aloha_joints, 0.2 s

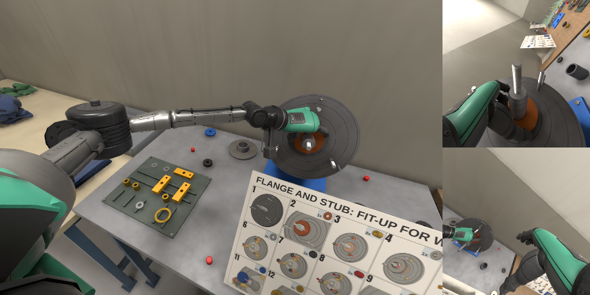R joints 126 35 -72 80 -95 106 -136, 473 -151 594, 0 0 -100, 100 0 0, 96, tips 15 -12 123, 21 106 124, 4 106 125, -13 107 122, -28 104 102. L joints 76 37 -85 86 88 -16 -37, 614 -2 202, 55 -27 -79, -22 87 -45, 58, tips 17 5 124, 16 -93 126, 6 -45 63, -10 -43 56, -22 -42 51. Torso joints 361. Base. Head 26 39. Camera 89 37 562, 68 33 -65, 43 -90 -1
[1.327, 0.646, -1.488, 1.501, 1.531, -0.277, -0.649, 0.61, 0.017, 0.005, 0.124, 0.016, -0.093, 0.126, 0.006, -0.045, 0.063, -0.010, -0.043, 0.056, -0.022, -0.042, 0.051, 2.198, 0.609, -1.254, 1.399, -1.661, 1.850, -2.370, 1.00, 0.015, -0.012, 0.123, 0.021, 0.106, 0.124, 0.004, 0.106, 0.125, -0.013, 0.107, 0.122, -0.028, 0.104, 0.102, 0.361, 0.000, 0.000, 0.000, 0.447, 0.684]

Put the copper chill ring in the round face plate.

[1.322, 0.639, -1.483, 1.486, 1.548, -0.278, -0.673, 0.47, 0.017, 0.004, 0.124, 0.016, -0.093, 0.127, 0.006, -0.045, 0.063, -0.010, -0.043, 0.056, -0.021, -0.042, 0.051, 2.196, 0.609, -1.255, 1.396, -1.662, 1.848, -2.373, 1.00, 0.015, -0.012, 0.123, 0.021, 0.106, 0.124, 0.004, 0.106, 0.125, -0.013, 0.107, 0.122, -0.028, 0.104, 0.102, 0.361, 0.000, 0.000, 0.000, 0.446, 0.684]
